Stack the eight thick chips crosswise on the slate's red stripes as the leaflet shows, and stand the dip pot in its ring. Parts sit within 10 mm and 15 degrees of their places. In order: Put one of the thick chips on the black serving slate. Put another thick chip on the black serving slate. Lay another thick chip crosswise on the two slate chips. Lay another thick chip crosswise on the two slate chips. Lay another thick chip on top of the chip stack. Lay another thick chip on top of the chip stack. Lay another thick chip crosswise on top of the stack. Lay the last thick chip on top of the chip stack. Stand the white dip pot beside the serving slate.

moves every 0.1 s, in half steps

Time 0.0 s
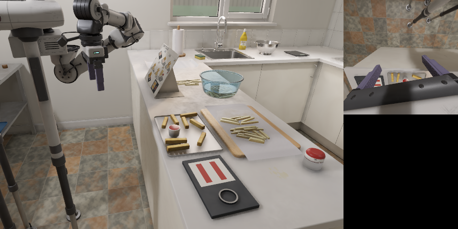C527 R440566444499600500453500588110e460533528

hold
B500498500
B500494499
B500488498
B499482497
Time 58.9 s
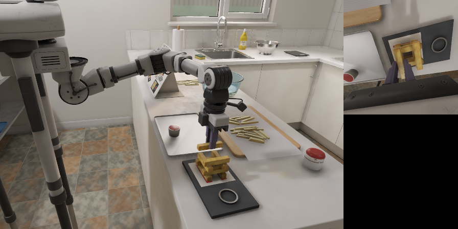C527 R537607416500600500528500404017e494557495

hold
hold
hold
R500516500
R500530500
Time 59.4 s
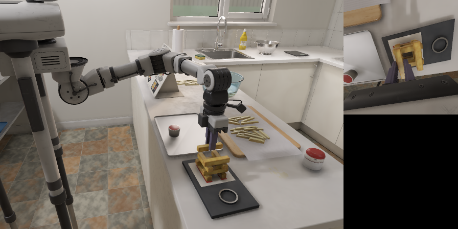C527 R537609416500600500528500404017e494557495

R500530500
R500520500500498500515
R500510500
hold
hold
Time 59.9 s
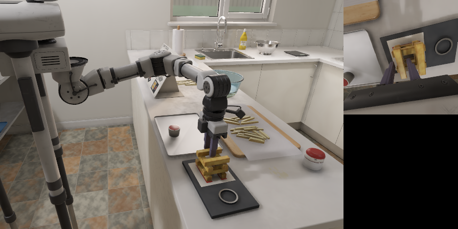C527 R537613416500600500529500404032e494560495

hold
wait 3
R500482504
R495462510
R484448532
R471448554500500500534
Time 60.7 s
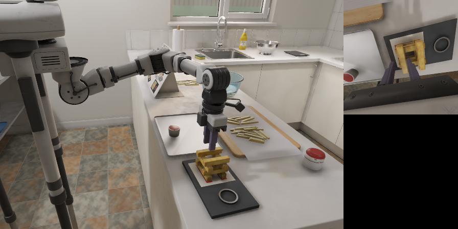C527 R536607418500600500529500404032e493556498

R462462576
R455480587
R451498593
R451510593e448514590
R451520593e446520584
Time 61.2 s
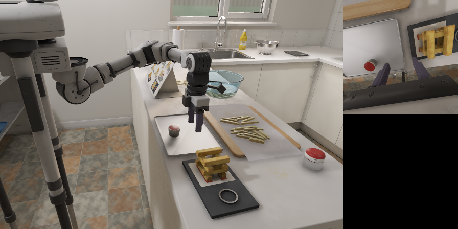C527 R524602441501600500529500404066e481554520

R452526590
R454532590
R455536587
R458542582
R462544570
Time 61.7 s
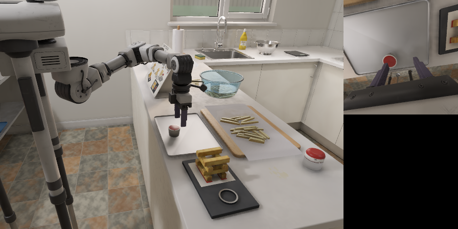C527 R513611464501600500529500404066e464560540

R472542551
R484536532
R492522514
hold
R500500500
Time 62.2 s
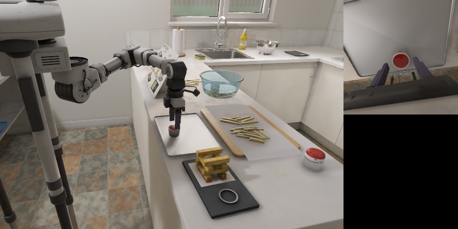C527 R509618471500600500529500404066e457564545

hold
R502504499500502500496
R502522499
R500542500
R500544500e503528503
R500532500500500500496
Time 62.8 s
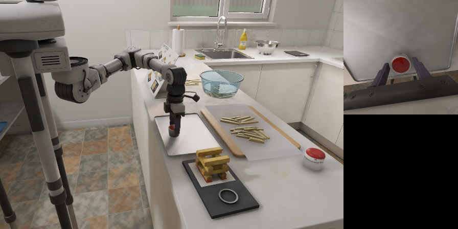C527 R509625471500600500528500404062e457567546

R500516500
R500504500500500500496
hold
R500500500500500500496
hold
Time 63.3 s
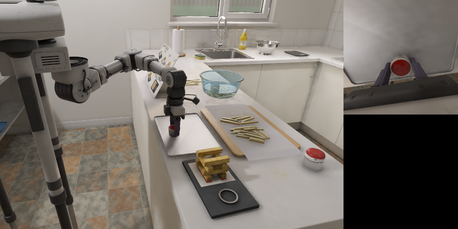C527 R509627471500600500528500404051e458568546

R500500500500500500496
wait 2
R500482496
R504460488
R514442469
R522434451
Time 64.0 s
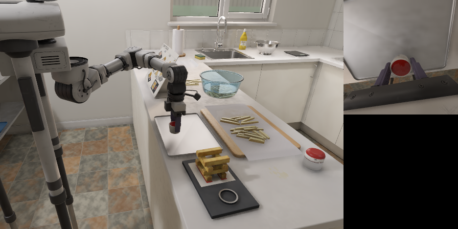C527 R510620468500600500528500404051e460565544

R530436431
R535442421
R538450413
R539458411
R541464408
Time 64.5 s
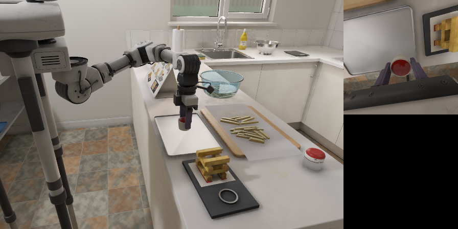C527 R519606448500600500528500404051e476555527

R542470406e560486414
R541474404e556494411
R541480404e549494409
R543486403
R543490403
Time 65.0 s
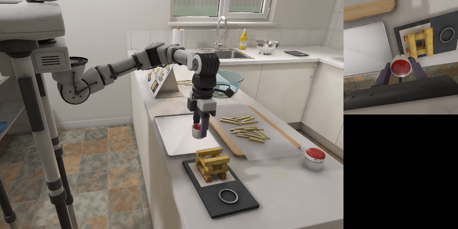C527 R530599423499600500528500404051e490553503

R543496403
R543502403
R543510403
R543520403
R541534408
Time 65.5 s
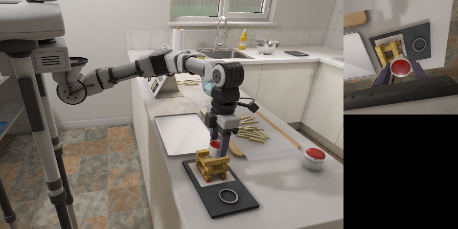C527 R540601397499600500528500404051e497554475

R537548416
R531564433
R524574450
R516566473
R507552489
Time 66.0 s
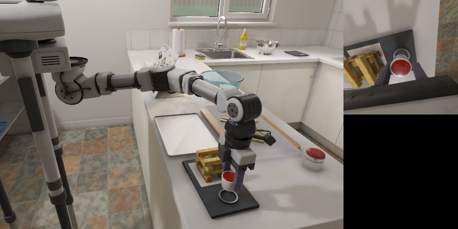C527 R547616381499600500528500404051e498563456

R501528497
hold
R501500502
hold
R501502502
R501514502
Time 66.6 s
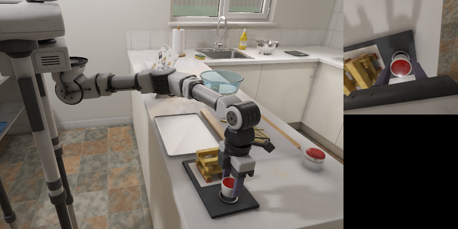C527 R547620380500600500528500404051e498565457

R501528502502500499500
R501528502
R500520500500500500515
R500508500
hold
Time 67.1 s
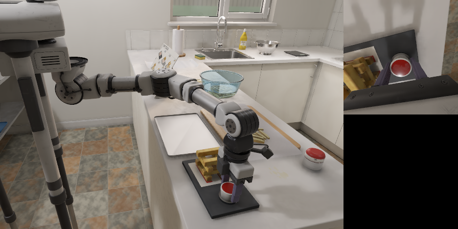C527 R548625381500600500528500404051e499568457

hold
hold
hold
hold
hold
R500478500
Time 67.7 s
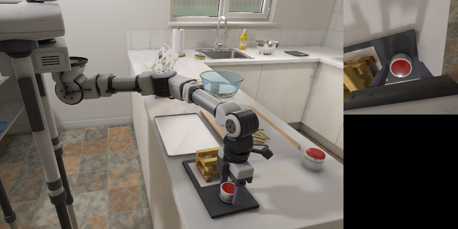C527 R548625381500600500528500404066e499568457

R500454500
R500424500
R496406501500500500540
R489392506500500500540
R481390511500498500540
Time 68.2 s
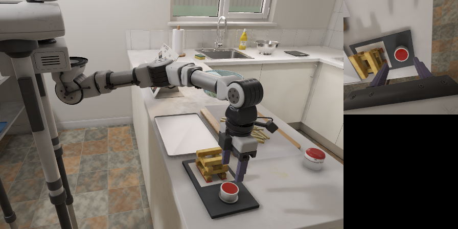C527 R546602382500600500528500404068e497558456

R468396523500498500540
R455406529500500500535
R447428535
R448454532501500502500
R465480521
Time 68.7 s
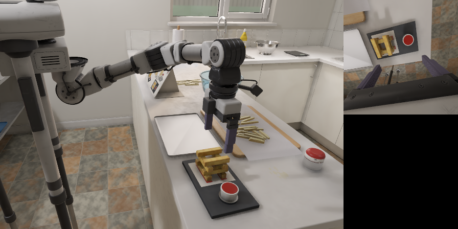C527 R535584389501600500529500404110e494546467

R488494507
hold
hold
hold
hold
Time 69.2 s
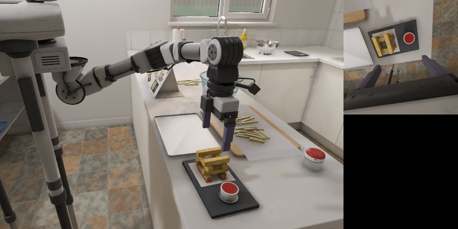C527 R534583390500600500529500404110e494545468

hold
hold
hold
hold
hold
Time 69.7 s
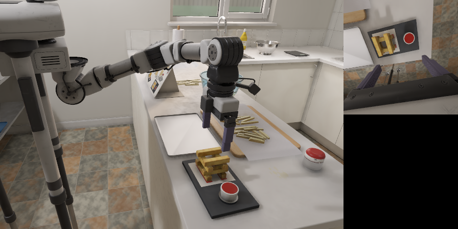C527 R534583390500600500529500404110e494545468

done
